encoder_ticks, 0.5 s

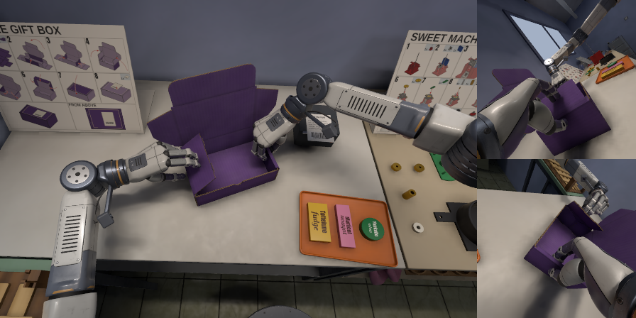R joints 83 26 -94 62 123 -64 -72, 621 -83 51, 1 1 -100, -11 99 0, 3, tips 17 37 124, 25 55 125, 9 54 124, -10 43 56, -22 42 51. L joints 47 30 -33 59 126 -80 -85, 612 140 95, 3 -72 -69, -2 69 -72, 46, tips 15 -16 125, 24 -79 125, 7 -76 125, -10 -40 66, -22 -39 60. Torso joints 659. Camera 314 118 631, 47 -18 -87, -31 -95 3
2990,2347,973,2753,3452,1319,1233,3,17,37,124,25,55,125,9,54,124,-10,43,56,-22,42,51,2584,2389,1672,2718,3479,1141,1078,46,15,-16,125,24,-79,125,7,-76,125,-10,-40,66,-22,-39,60,659

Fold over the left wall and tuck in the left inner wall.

2979,2343,970,2743,3451,1320,1224,0,20,72,106,20,38,117,5,40,116,-11,42,56,-22,42,51,2600,2385,1637,2737,3424,1168,1109,48,15,-15,124,24,-78,125,7,-79,126,-10,-40,65,-22,-39,60,658
